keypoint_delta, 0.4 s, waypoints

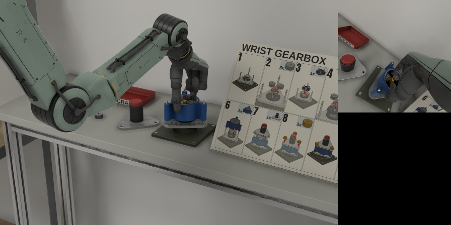R 44 606 1441, 0 100 0, 49 0 87, 48, tips 19 9 149, 19 101 150, 8 53 84, -13 49 74. Camera 708, 0 41 91, 100 0 0

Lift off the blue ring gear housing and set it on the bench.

R499444501508500513494499487t501525498i503474497m500500494r500501496
